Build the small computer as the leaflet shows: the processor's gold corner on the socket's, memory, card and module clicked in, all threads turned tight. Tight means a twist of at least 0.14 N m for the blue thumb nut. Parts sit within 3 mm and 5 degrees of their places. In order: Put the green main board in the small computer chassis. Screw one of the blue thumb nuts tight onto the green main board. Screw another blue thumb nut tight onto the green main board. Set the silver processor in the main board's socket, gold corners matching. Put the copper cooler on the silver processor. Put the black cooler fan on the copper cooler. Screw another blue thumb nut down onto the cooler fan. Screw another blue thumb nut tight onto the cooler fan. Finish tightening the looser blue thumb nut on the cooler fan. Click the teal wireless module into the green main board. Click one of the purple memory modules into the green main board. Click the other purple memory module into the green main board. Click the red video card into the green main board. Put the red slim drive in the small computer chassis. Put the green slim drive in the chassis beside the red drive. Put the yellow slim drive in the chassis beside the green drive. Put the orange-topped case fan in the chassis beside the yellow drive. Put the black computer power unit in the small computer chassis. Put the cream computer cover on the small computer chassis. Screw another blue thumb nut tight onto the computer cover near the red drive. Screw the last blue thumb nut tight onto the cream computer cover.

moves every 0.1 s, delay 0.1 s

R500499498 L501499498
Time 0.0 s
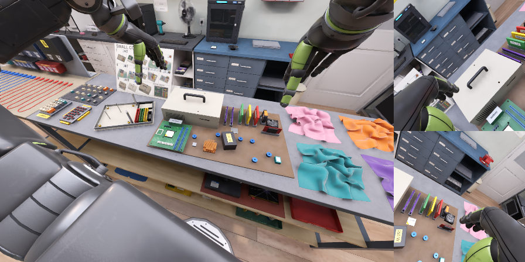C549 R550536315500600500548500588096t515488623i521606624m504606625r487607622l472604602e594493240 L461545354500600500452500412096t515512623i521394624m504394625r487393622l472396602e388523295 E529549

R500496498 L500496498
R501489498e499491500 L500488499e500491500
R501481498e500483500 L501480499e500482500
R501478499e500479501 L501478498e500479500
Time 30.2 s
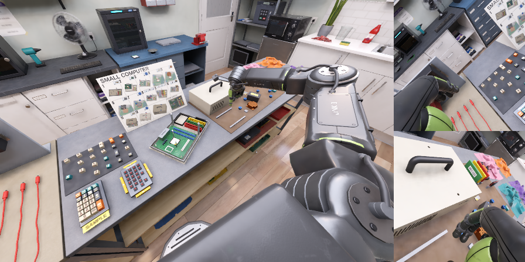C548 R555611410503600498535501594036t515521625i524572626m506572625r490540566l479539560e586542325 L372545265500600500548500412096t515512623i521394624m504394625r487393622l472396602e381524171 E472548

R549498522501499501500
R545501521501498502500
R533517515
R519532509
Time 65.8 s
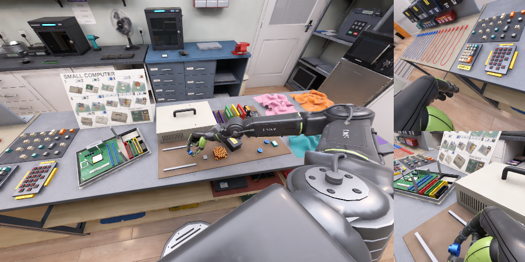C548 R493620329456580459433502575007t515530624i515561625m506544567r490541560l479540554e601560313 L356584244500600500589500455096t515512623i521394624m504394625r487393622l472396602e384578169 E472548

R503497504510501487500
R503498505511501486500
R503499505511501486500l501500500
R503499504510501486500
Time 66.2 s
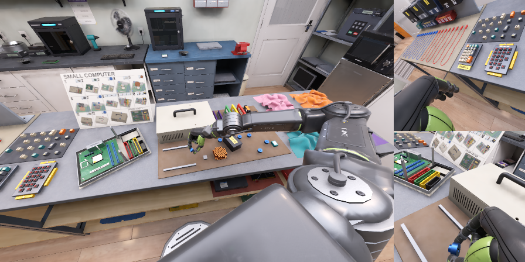C548 R495620331473593473435503576007t515531625i516562626m506544567r490542559l478540553e598561315 L356584244500600500589500455096t515512623i521394624m504394625r487393622l472396602e384578169 E472548

R503499505511500486500
R503500505511500486500
R503500504511501486500
R503500504511501486500i500493498e481501514
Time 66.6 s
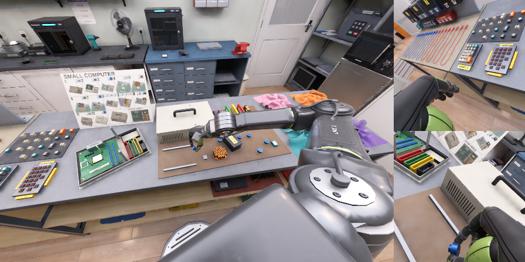C548 R497620334494599489437504577007t515531625i516562626m506544567r490542559l479540553e592562320 L356584244500600500589500455096t515512623i521394624m504394625r487393622l472396602e384578169 E472548

R503501504511501486500
R503501504511501486500i501494499
R503501504511501486500t500506498
R503500505511501486500i501494498
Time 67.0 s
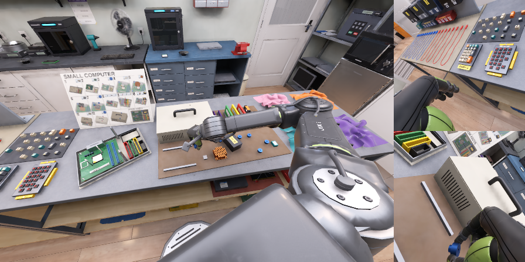C548 R498621337515599506439504579007t516531625i516562626m506544567r490542559l479540553e582564326 L356584244500600500589500455096t515512623i521394624m504394625r487393622l472396602e384578169 E472548

R503501505511501486500
R503501504511501487500
R504502504511500487500
R504502504511500486500
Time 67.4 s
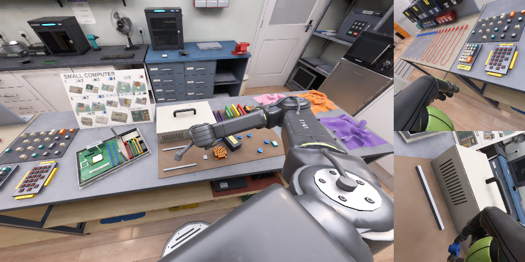C548 R500622340534591522441503580007t515530624i516562625m506544567r490542559l479540553e572566330 L356584244500600500589500455096t515512623i521394624m504394625r487393622l472396602e384578169 E472548

R504502504511501486500e472499509
R504502505511501487500e471493509
R503503505511501487500e471492509
R503509503509501489500e473494507
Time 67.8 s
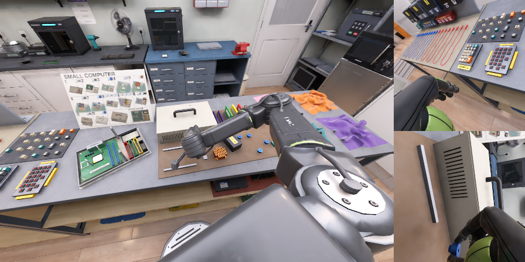C548 R502623343553577535442502582007t515530624i516562625m506544567r490542559l479540553e559564334 L356584244500600500589500455096t515512623i521394624m504394625r487393622l472396602e384578169 E472548

R503514503507500493500e478496504
R503517501504500496500e483499502
R502516500e487497502
R501509500
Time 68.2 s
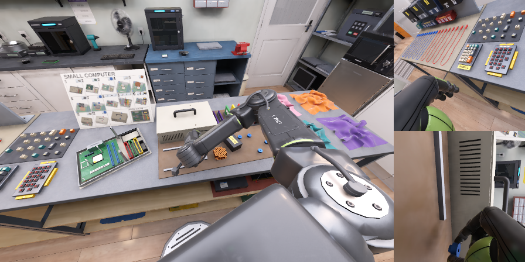C548 R503630344558570540443500582007t515530624i516562625m506544567r490542559l479540553e552563335 L356584244500600500589500455096t515512623i521394624m504394625r487393622l472396602e384578169 E472548

hold
hold
hold
R502505499501500502500
R502511499501500503500e496501500
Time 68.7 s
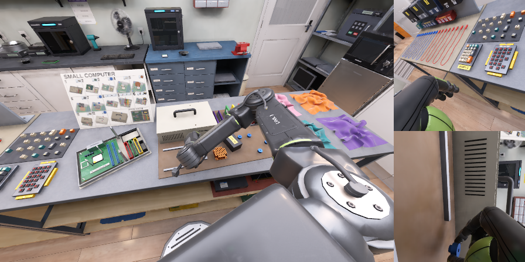C548 R503631344557571541443499582007t515530624i516562625m506544567r490542559l479540553e551563335 L356584244500600500589500455096t515512623i521394624m504394625r487393622l472396602e384578169 E472548

R502510499e495498501
R501505500e494496501
R501502500
hold
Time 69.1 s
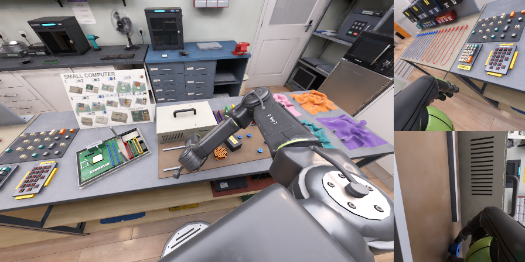C548 R503635344556572541443498582007t515530624i516561625m506544567r490542559l479540553e549562336 L356584244500600500589500455096t515512623i521394624m504394625r487393622l472396602e384578169 E472548

hold
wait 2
R501500500
hold
hold
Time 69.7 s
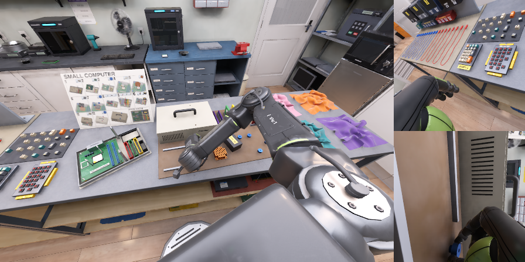C548 R503635344556572541443498582007t515530624i515561625m506544567r490542559l479540553e549562336 L356584244500600500589500455096t515512623i521394624m504394625r487393622l472396602e384578169 E472548

R502500500501500500500t501505499i500496499
Rt500502500i500499500
Rt500499500i500501500
Rt500497500i500503500
Rt500496500i500504500
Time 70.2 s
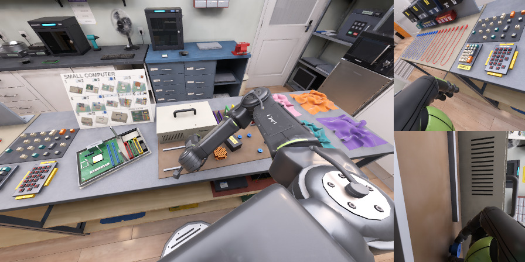C548 R503635344556571542443498582009t515529624i515563625m506544567r490542559l479540553e549562336 L356584244501600500589500455096t515512623i521394624m504394625r487393622l472396602e384578169 E472548

hold
Ri500503500m500500501r500500501l500500501
hold
hold
hold
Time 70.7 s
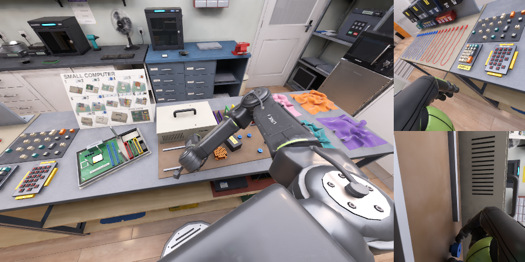C548 R504635344557571541443498582015t514526624i516567625m506544567r490542560l478540554e549562336 L356584244500600500589500455096t515512623i521394624m504394625r487393622l472396602e384578169 E472548

R501497499m500500502r500499502l500500501
R501489499m500499503r500498503l500500502
R501479500m500499504r500498503l500500503e500484502
R501474500m500499503r500499503e499476503
R501473500m500500502e500477502
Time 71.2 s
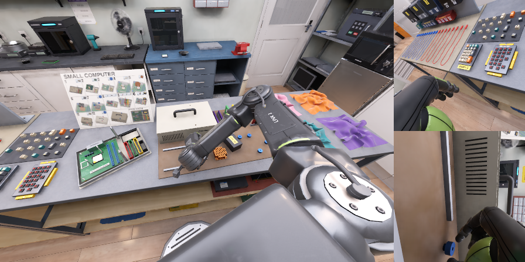C548 R503629344556571542443498582014t514526624i516568625m506543571r490540563l478540557e549556336 L356584244500600500589500455096t515512623i521394624m504394625r487393622l472396602e384578169 E472548

R501477500m500500502r500500502l501500501
R502482500r500501502
R502490500m500501502
Rl500499501
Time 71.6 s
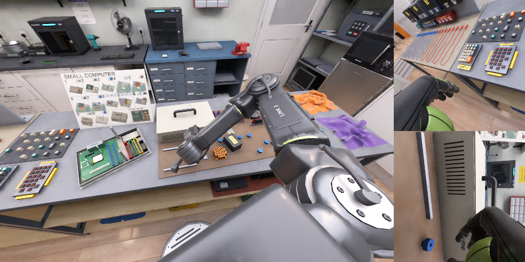C548 R503620344556571542443498582014t514526624i516568625m507543573r490540566l479540558e551551337 L356584244501600500589500455096t515512623i521394624m504394625r487393622l472396602e384578169 E472548

hold
hold
Rt500499500i500502500m500500501
Rt500491502i500511502m499500509
Rt500478502i502521502m498513533
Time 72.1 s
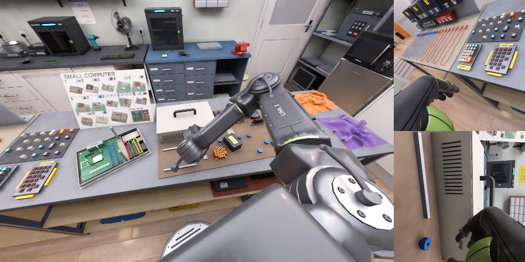C548 R503620344556571541443498582016t514525625i516569625m507543575r490540566l478539559e551551337 L356584244500600500589500455096t515512623i521394624m504394625r487393622l472396602e384578169 E472548

Rt501470500i505531500m498538547
Rt501472497i505524498m499559538l501500501
Ri506515497m502543517
Ri504507498m502525501
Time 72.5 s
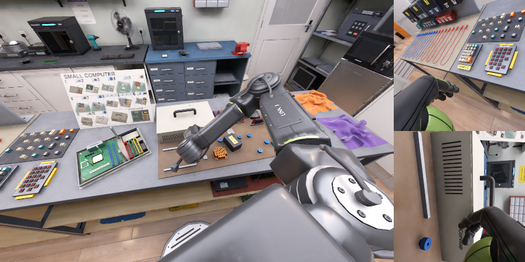C548 R503620344556571541443498582087t515493625i520601625m504589626r490540566l479539559e550551337 L356584244500600500589500455096t515512623i521394624m504394625r487393622l472396602e384578169 E472548

Rt500497499m501511499
hold
hold
Rm500502500
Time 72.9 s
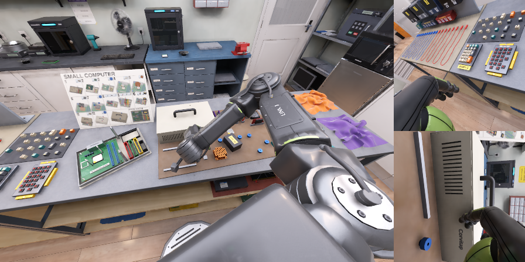C548 R503620344556571542443498582096t515488623i524606624m506606626r490540566l479539560e550551337 L356584244500600500589500455096t515512623i521394624m504394625r487393622l472396602e384578169 E472548

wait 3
Rm500502500
hold
hold
Rm501502499
hold
Rt500506501i500495501m500498499
R502499500500503503500t500517501i500484501m500489500
R503499499500506507500i500485501m500488500e503498500
R505499499500509510500t500513500i500488500m500487500e503495500
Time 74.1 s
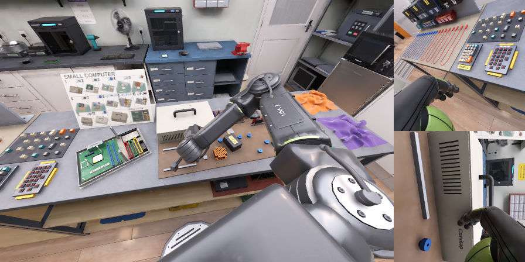C548 R504620344555574539447495584077t515502624i524592625m507596625r490540566l479539560e551551337 L356585244501600500589499455096t515512623i521394624m504394625r487393622l472396602e384578169 E472548

R506498499500511512500t500514500i500488500m500488500e507495500
R506498499500512513500t500515500i500488500m500488500
R506498499500512513500t500513500i500488500m500488500e510501499
R506499499500511512500t500504500i500495500m500488500e507496500
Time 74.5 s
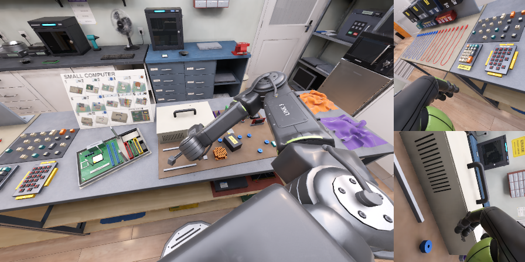C548 R505620344546584530464486592046t515518624i524578625m507581625r490540566l479539560e555550336 L356584244500600500589500455096t515512623i521394624m504394625r487393622l472396602e384578169 E472548

R506498499500511512500t500502500i500495500m500495500e507496499
R506498499500512512500t500502500m500495500
R506499499499513512500m500499500r500500499
R506499499498513512500t500501500i500499500m500498500e510501498
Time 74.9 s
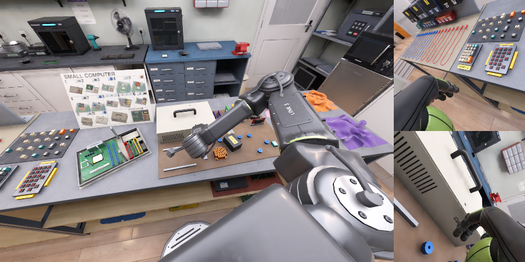C548 R507620343534591522485482597037t515521624i524573625m506574625r490540566l479539560e559550336 L356584244500600500589500455096t515512623i521394624m504394625r487393622l472396602e384578169 E472548

R506499499498512511500t500503500i500497500m500498500e507495499
R506499499498513510500t499500500i500499500m500499500e507496499
R506499499497513510500e509500498
R506499499497513510500t500499500i500501500
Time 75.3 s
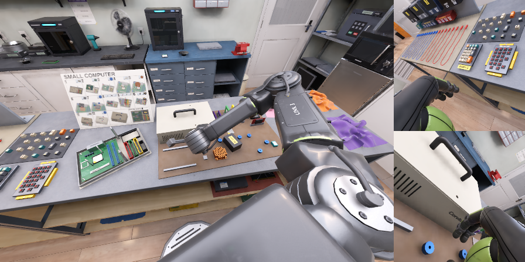C548 R509620342522597513507485599035t515522624i524571625m506572625r490540566l479539560e563549335 L356584244501600500589500455096t515512623i521394624m504394625r487393622l472396602e384578169 E472548

R506499499497514510500
R506499499496514510500
R506499500496513510500
R505501500496513509500
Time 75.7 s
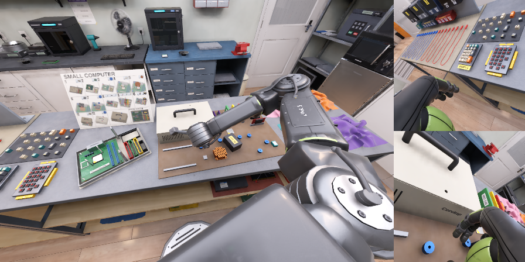C548 R510620342509599505530493595036t515521624i524572625m506573625r490540566l479539560e569550333 L356584244501600500589500455096t515512623i521394624m504394625r487393622l472396602e384578169 E472548

R504503500496513509500
R501509501498509506500
R497515502499504503500
R497512501
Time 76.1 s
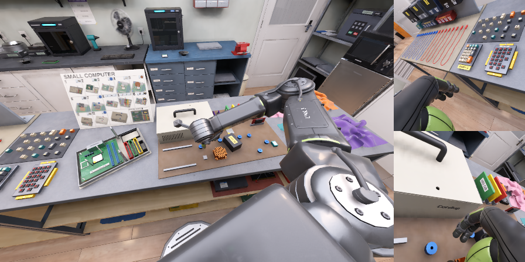C548 R510624342500600500543500590036t515521624i524572625m506573625r490540566l479539560e570553333 L356584244500600500589500455096t515512623i521394624m504394625r487393622l472396602e384578169 E472548

R499504500
hold
hold
R492508504
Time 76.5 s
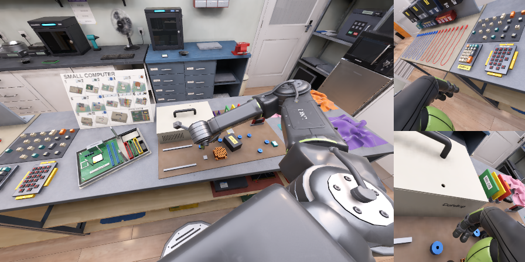C548 R509626342500600500543500590036t515521624i524572625m506573625r490540566l479539560e569554333 L356584244500600500589500455096t515512623i521394624m504394625r487393622l472396602e384578169 E472548

R485517508
R488518506
R496514502
R501507500
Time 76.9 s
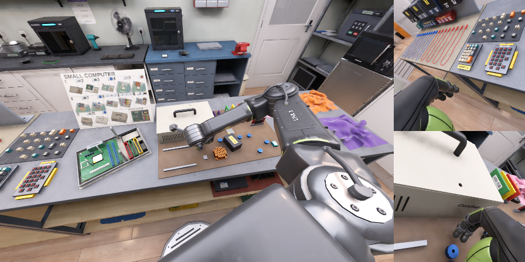C548 R505633345500600500543500590036t515521624i524572625m506573625r490540566l479539560e564558334 L356584244501600500589499455096t515512623i521394624m504394625r487393622l472396602e384578169 E472548

hold
hold
R501499499
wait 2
Rt500505500i500495500m500495500
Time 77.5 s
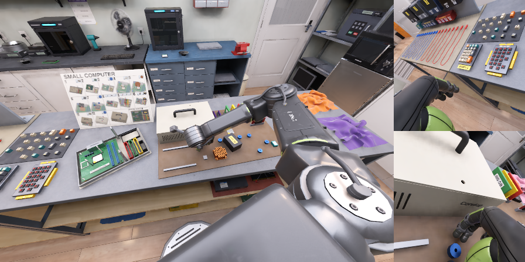C548 R505633345500600500543500590036t515521624i524572625m506573625r490540566l479539560e564558334 L356584244501600500589499455096t515512623i521394624m504394625r487393622l472396602e384578169 E472548

hold
Rt500505500i500495500m500495500
Rt500504500i500495500m500495500
Rt500504500i500495500m500495500
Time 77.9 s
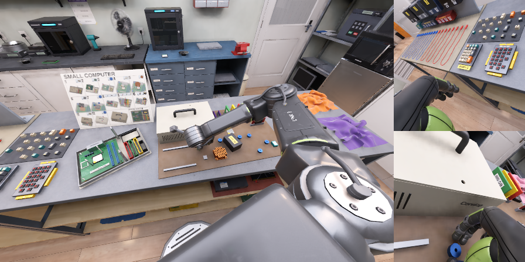C548 R504633345500600500543500590024t515527624i524566625m506566625r490540566l479539560e563558334 L356584244500600500589500455096t515512623i521394624m504394625r487393622l472396602e384578169 E472548

Rt500504500i500495500m500495500
Rt500504500i500495500m500495500
Rt500502500i500495500m500495500
Rt500499500i500499500m500495500
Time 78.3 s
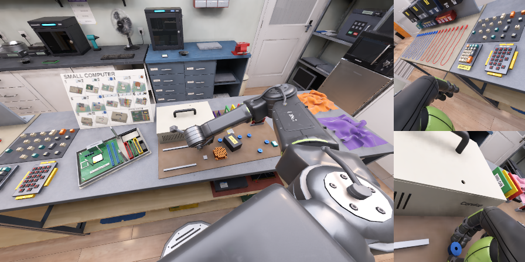C548 R504633345500600500543500590016t515530625i524561626m506560626r490540566l479539560e563558334 L356584244500600500589500455096t515512623i521394624m504394625r487393622l472396602e384578169 E472548

Rt500502499i500498499m500499499
Rt501510498i499496499m500498499l500500499
Rt501516496i499493498m500496498r500500497l500500497
Rt501514496
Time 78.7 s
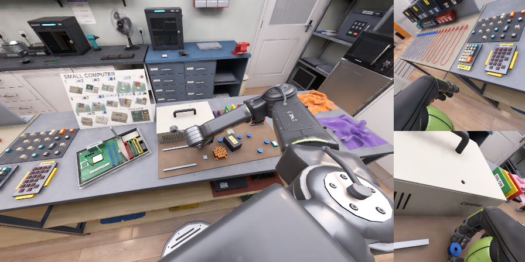C548 R504633345500600500543500590014t515531624i524561626m507559625r490540565l479539559e564558334 L356584244500600500589500455096t515512623i521394624m504394625r487393622l472396602e384578169 E472548

Ri499492498m499495498r500500497l501500497
Rm499494498r500500497l501501498
Ri498492497l501501498
Rr500500497l500500498
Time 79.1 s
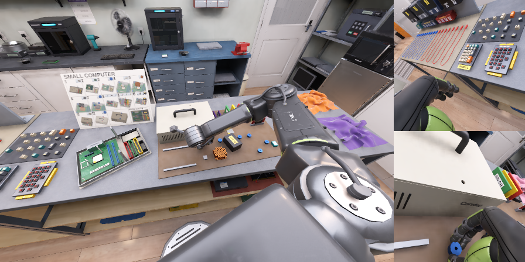C548 R504633345500600500543500590013t515531624i524560626m506559625r490540561l479540555e564558334 L356584244500600500589500455096t515512623i521394624m504394625r487393622l472396602e384578169 E472548

R501497500t501513496i498492497m500495497l500500498
R501493499t502514496r500501497l500500498
R501488499500499500500l500501498
R500482500t502515496m500495498r500501498l500501498
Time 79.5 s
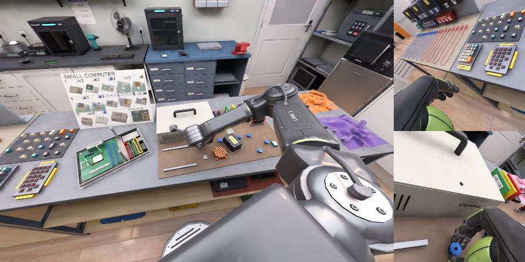C548 R504631344500600500542500591013t515531624i523560626m506559625r490541558l478540553e564557334 L356584244500600500589500455096t515512623i521394624m504394625r487393622l472396602e384578169 E472548

R498475499500495500500i499491497r500501498
R493469496500488500500l500501499
R489466494500484500500r500501499
R488467493500483500500t502516495m499494497r499502499
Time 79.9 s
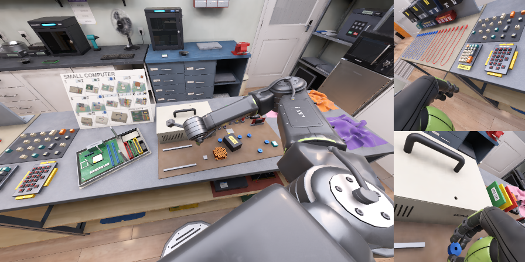C548 R501618343500600500528500596013t515531624i524560626m507559625r490542556l478542551e566550334 L356584244500600500589500455096t515512623i521394624m504394625r487393622l472396602e384578169 E472548

R488469494500482500500
R488472494500481500500
R490477494500484500500t502517495i498490497m500494498
R493483496500488500500
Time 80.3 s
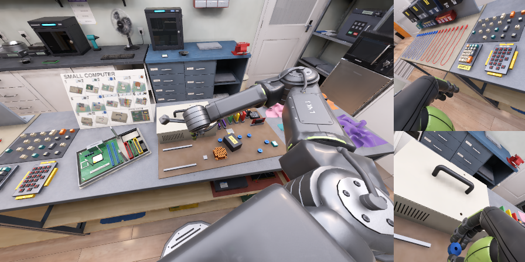C548 R495606341500600500501500600013t515531624i524560626m506558625r489543556l478542551e568544333 L356584244501600500589500455096t515512623i521394624m504394625r487393622l472396602e384578169 E472548

R496490497500493500500
R499495499500497501500
hold
hold
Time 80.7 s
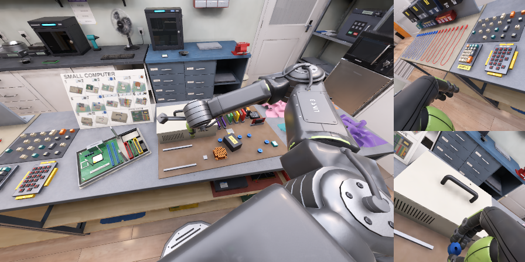C548 R494604340500600500494500600013t515532624i524560626m506559625r489543556l478542551e569543333 L356584244500600500589500455096t515512623i521394624m504394625r487393622l472396602e384578169 E472548

hold
B500501500
B500505498
R501499499 B501510496
B502515493
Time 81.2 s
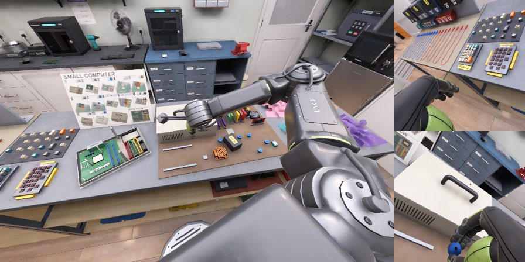C548 R494604340500600500494500600013t515532624i524560626m506559625r489543556l478542551e568543332 L356584244500600500589500455096t515512623i521394624m504394625r487393622l472396602e382578169 E472548

B502520491
B502525489
B502530488
B503534486
